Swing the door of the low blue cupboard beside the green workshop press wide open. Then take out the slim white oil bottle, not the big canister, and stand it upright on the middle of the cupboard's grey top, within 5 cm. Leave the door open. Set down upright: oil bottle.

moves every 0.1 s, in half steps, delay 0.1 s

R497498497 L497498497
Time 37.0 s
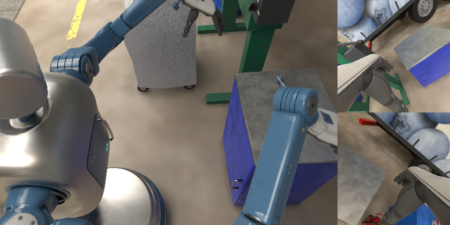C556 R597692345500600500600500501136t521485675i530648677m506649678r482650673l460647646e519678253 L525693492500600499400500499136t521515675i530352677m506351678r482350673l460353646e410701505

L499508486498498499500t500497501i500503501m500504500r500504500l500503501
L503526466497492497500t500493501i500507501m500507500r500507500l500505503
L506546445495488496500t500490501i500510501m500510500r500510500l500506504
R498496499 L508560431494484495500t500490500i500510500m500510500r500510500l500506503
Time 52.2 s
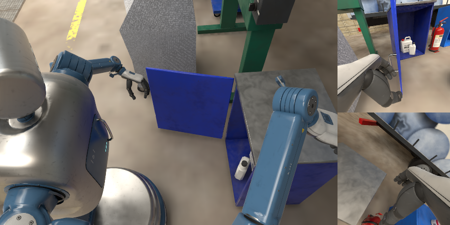C556 R597692345500600500600500501136t521485675i530648677m506649678r482650673l460647646e519678253 L423840518513588455401511493060t521474676i530393678m506393677r482393672l461390655e346725470

L443554377505482494500t500511500i500490500m500490500r500489500l501491500e427528382
L459552375504482493500t500511500i500490500m500489500r500490500l500490500e441528378
L475550370502482494500t500511500i500490500m500489500r500490500l500489498e453528378
L510542370502482494500t500511500i500490500m500489500r500490500l500491497e470528386
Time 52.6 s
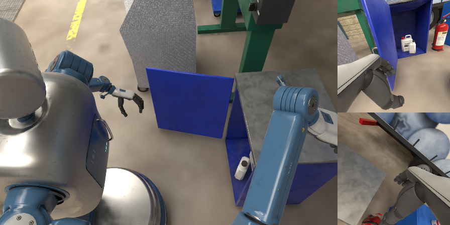C556 R597692346500600500600500501136t521485675i530648677m506649678r482650673l460647646e519678253 L411852492522589461403515481088t521488677i530380678m506379678r482379672l461376655e330730445

L541530376499482494500t500511500i500490500m500490500r500489500l500492497e484528398
L577514395494484495500t500511500i500489500m500490500r500489500e501528428
L603502417490484494500t500510500i500490500m500490500r500490500l499490496
L622490438487484494500t500510499i500494501m500489500r500490500l499490495
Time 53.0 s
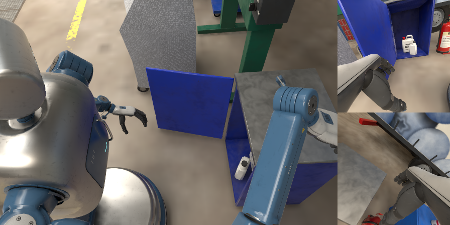C556 R597692345500600500600500501136t521485675i530648677m506649678r482650673l460647646e519678253 L419859467530588463407518468117t521503677i530366678m506365678r482365673l461366652e325736423

L626482452488484495500t501509499i500495501m500489500r500491500l499490495
L630476460490484494500i500495500r500492500l499492496e533526504
L630476460488484493500i500493498e539530504
L631476461487484494500t500501500e542530512
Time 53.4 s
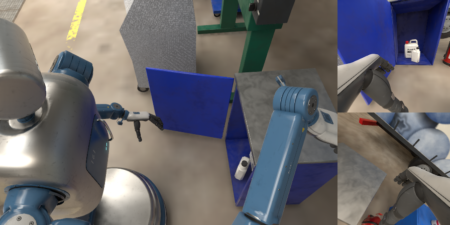C556 R597692346500600500600500501136t521485675i530648677m506649678r482650673l460647646e519678254 L446857456537583459412518456136t522515675i530356678m506352678r482352673l460355647e331741422

L630476463488484495500
L630476463490482494500
L631476461490482494500
L630476460490484494500
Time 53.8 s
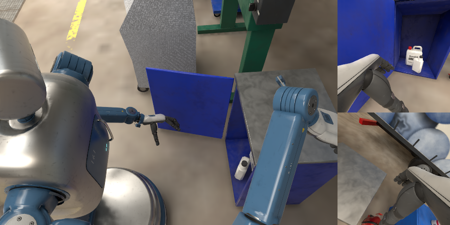C556 R597692345500600500600500501136t521485675i530648677m506649678r482650673l460647646e519678253 L475852448545578456419516444136t522516675i530354678m506351678r482350673l460353646e340747427

L630476460490484494500
L627478460488484495500
L629478461488484495500
L630482463488484495500e607522547
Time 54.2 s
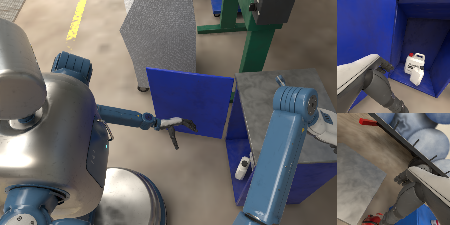C556 R597692345500600500600500501136t521485675i530648677m506649678r482650673l460647646e519678253 L503848439553572455427513433136t522516675i530354678m506351678r482350673l460353646e356751439

L630484460490484497500e613526529
L630488463491484498500e620524525
L631492461493484502500
L634494464495486503500
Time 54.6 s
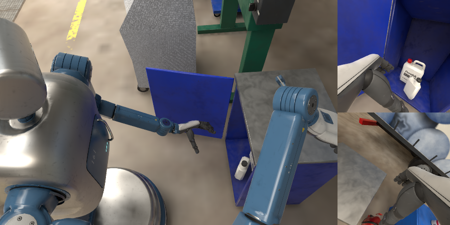C556 R597692346500600500600500501136t521485675i530648677m506649678r482650673l460647646e519677253 L532845432561566456436508424136t522516675i530354678m506351678r482350673l460353646e378757445

L633496462495486506500e637516492
L623498465496486507500e632512482
L611498470499488507500e620508472
L585500477499492507500e592506470
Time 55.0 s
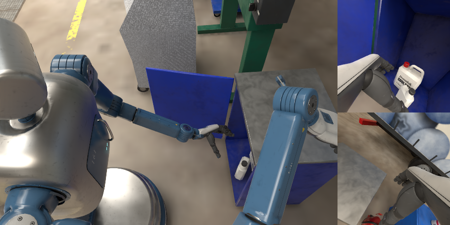C556 R597692346500600500600500501136t521485675i530648677m506649678r482650673l460647646e519677253 L560845424564565459444502417136t522516675i530354678m506351678r482350673l460353646e405761443

L558498483499494504500e565504476
L528498492e534502487
Le515500494
hold
